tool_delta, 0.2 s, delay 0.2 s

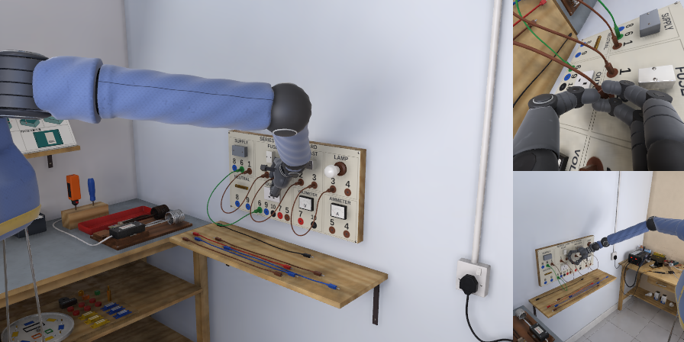R 60 499 1896, -21 44 87, 21 -85 48, 0, tips 0 -9 158, 15 13 161, -15 1 157. Base. Camera 1577, 0 24 97, 100 1 0

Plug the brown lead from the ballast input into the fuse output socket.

R496504502500500500500t500519486i500479488m500491493 B500500500
